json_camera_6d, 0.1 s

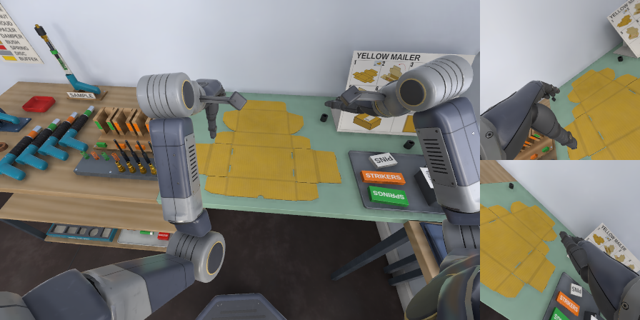R 272 -75 564, 0 62 78, -4 -78 62, 28, tips 55 104 74, 26 141 101, 4 153 102, -17 145 97, -39 120 88. L -59 -119 564, 10 40 91, -15 91 -38, 96, tips 15 12 123, 21 -106 124, 4 -106 125, -13 -107 122, -28 -104 102. Base. Camera 1399, 0 -62 -78
{"right": {"position": [0.272, -0.075, 0.564], "rotation": [-0.999, 0.031, -0.028, -0.042, -0.781, 0.623], "gripper": 0.028, "thumb": [0.055, 0.104, 0.074], "index": [0.026, 0.141, 0.101], "middle": [0.004, 0.153, 0.102], "ring": [-0.017, 0.145, 0.097], "little": [-0.039, 0.120, 0.088]}, "left": {"position": [-0.059, -0.119, 0.564], "rotation": [0.984, 0.096, -0.151, -0.147, 0.914, -0.379], "gripper": 0.096, "thumb": [0.015, 0.012, 0.123], "index": [0.021, -0.106, 0.124], "middle": [0.004, -0.106, 0.125], "ring": [-0.013, -0.107, 0.122], "little": [-0.028, -0.104, 0.102]}, "base": [0.000, 0.000, 0.000]}

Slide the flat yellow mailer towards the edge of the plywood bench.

{"right": {"position": [0.272, -0.075, 0.564], "rotation": [-0.999, 0.032, -0.027, -0.042, -0.781, 0.623], "gripper": 0.028, "thumb": [0.055, 0.104, 0.074], "index": [0.026, 0.143, 0.097], "middle": [0.005, 0.153, 0.102], "ring": [-0.017, 0.145, 0.097], "little": [-0.039, 0.122, 0.085]}, "left": {"position": [-0.024, -0.134, 0.570], "rotation": [0.965, 0.161, -0.208, -0.227, 0.908, -0.353], "gripper": 0.096, "thumb": [0.015, 0.012, 0.123], "index": [0.021, -0.106, 0.124], "middle": [0.004, -0.106, 0.125], "ring": [-0.013, -0.107, 0.122], "little": [-0.028, -0.104, 0.102]}, "base": [0.000, 0.000, 0.000]}
